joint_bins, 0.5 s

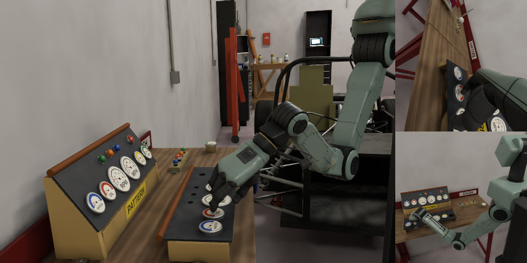R joints -46 30 100 -25 -87 -14, 603 394 78, 36 -32 -88, 74 67 6, 38, tips 19 17 148, 18 95 149, 8 53 89, -13 49 80. Torso joints 572. Base. Camera 629 1192 450, 5 -97 -23, -100 -3 -5

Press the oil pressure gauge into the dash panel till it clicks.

128 131 133 128 121 125 85 128 128 128 129 129 129 128 128 128 128 128 128 128 128 128 128
